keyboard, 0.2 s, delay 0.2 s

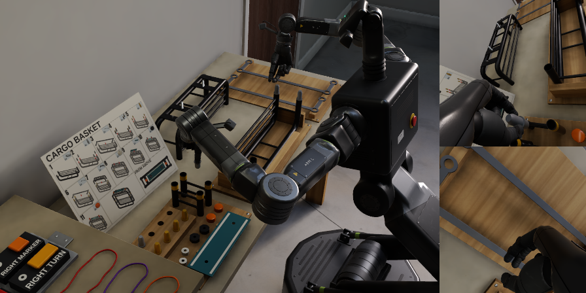R 211 1078 1891, -36 63 -69, 30 78 56, 14, tips 15 32 125, 24 62 126, 6 61 125, -10 40 66, -21 39 59. L -65 989 1260, 0 100 -1, 11 -1 -99, 3, tips 15 -35 125, 16 -61 125, 7 -45 63, -10 -42 56, -22 -41 51. Base. Camera 1180, 0 60 80, 100 0 0

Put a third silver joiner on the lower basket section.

R> x1 L> d30 r4 w34 e1 x3
